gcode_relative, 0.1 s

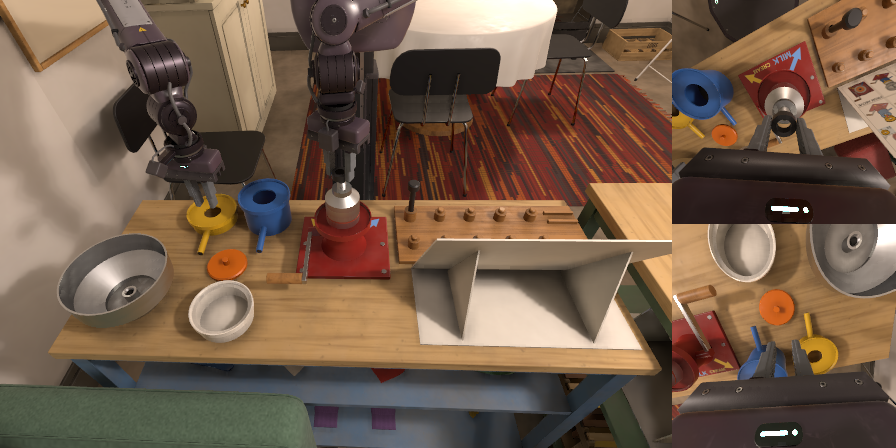R 464 -334 171, 0 0 -100, -20 -98 0, 22. L 450 -43 224, 0 0 -100, 54 84 0, 35. Base. Camera 1072 -38 691, -71 -2 -70, 1 100 -4

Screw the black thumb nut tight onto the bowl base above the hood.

T2 G91 G1 X-0.9 Y-0.1 Z-2.4 A0.1 B0.0 C-0.3 S25.3
